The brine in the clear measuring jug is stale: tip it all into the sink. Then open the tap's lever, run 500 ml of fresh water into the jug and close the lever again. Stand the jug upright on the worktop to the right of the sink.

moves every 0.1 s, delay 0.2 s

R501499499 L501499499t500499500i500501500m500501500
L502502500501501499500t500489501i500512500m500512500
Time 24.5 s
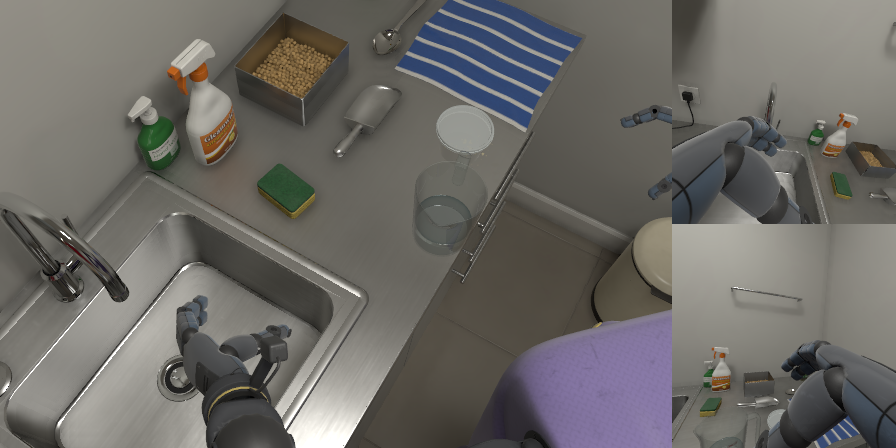C560 R604691386425566506471460587083t517489604i526592607m507592607e697725369 L471681322531562572594488470083t517511604i526408607m507408607e474717246

L504506502502503498500
L507514505503505496500t500485501i500512500m500512500
L510524508505508494500t500487500i500511500m500511500
L514535512508512492500t500487500i500512500m500512500
L517544516510515489500t500494500i500511500m500511500
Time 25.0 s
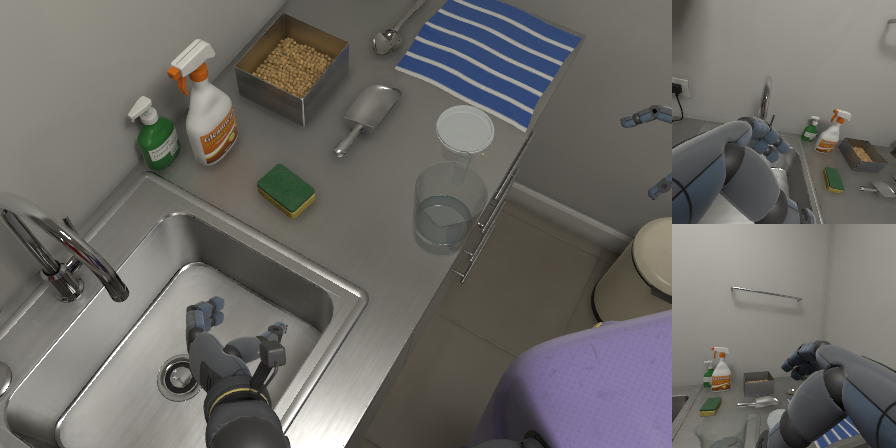C560 R604691386426566506471460587083t517489604i526592607m507592607e697725369 L473685324538558572592485464062t517498606i526421607m507421607e476721245

L518549519510517488500t500495500i500505500m500505500
L520551520510518488500t500499500i500501500m500500499
L520547523511518489500t500488499i500507498m500503499
L519540528512518491500t500498500i500502500m500502500
L517529536512519494500t501489498i500509498m500505499
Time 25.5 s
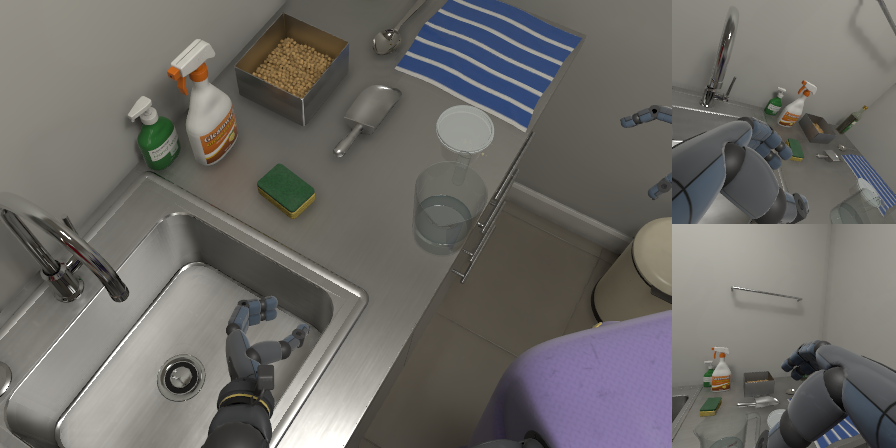C560 R604691386426566506471460587083t517489604i526592607m507592607e697725369 L483710334568535564573477435041t517488606i526431607m507431607e492743243

L516518544512519498500t500504500i500499500m500499500
L515507551512519502500
L515498556513519505500i500497501m500497501
L515493559514519507500
L515491559514519507500e480483564
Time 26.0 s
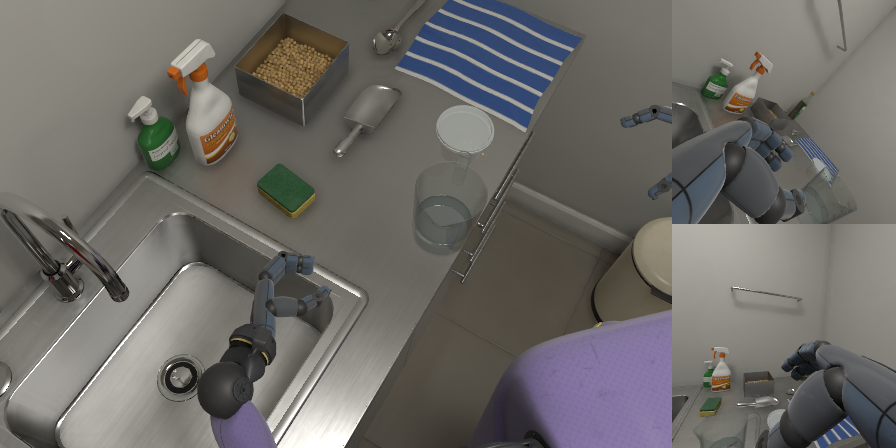C560 R604691386426566506471460587083t517489604i526592607m507592607e697725369 L491721357589518542544492410035t517485605i526434606m507434606e494752258

L515491557512518508500e483477563
L516493555511516509500e494478567
L522495551509516510500
L528499545506515512500
L532503538503513514500
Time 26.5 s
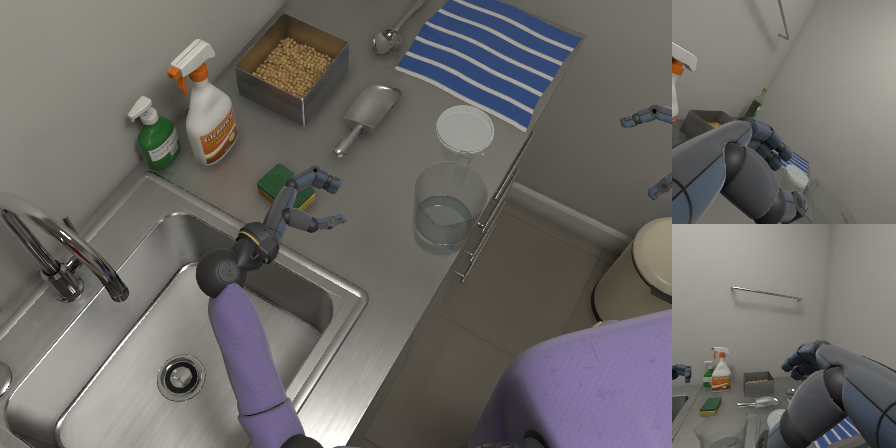C560 R604691386426566506471460587083t517489604i526592607m507592607e697725369 L499718388596525515511518402038t517486605i526433607m507433607e485744292

L535506533501510515500
L538509530499509516500
L539510529498509517500
L540510529498509517500
L540511528498509517500
